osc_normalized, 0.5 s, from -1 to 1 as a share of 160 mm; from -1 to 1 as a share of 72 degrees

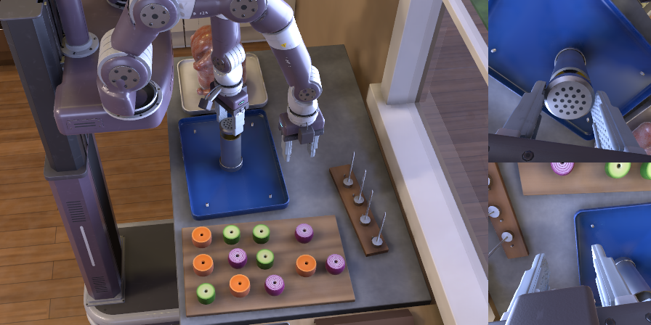R 434 -207 1013, 0 0 -100, -99 -14 0, 52. L 283 -48 969, 0 -1 -100, -55 83 -1, 54. Base. Camera 182 -1234 2195, 8 65 -76, 99 -12 0

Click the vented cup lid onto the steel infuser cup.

[0.000, 0.000, 0.000, 0.000, 0.000, 0.000, -0.10, 0.001, 0.004, -0.029, 0.000, 0.000, 0.000, 0.06, 0.000, 0.000, 0.000]
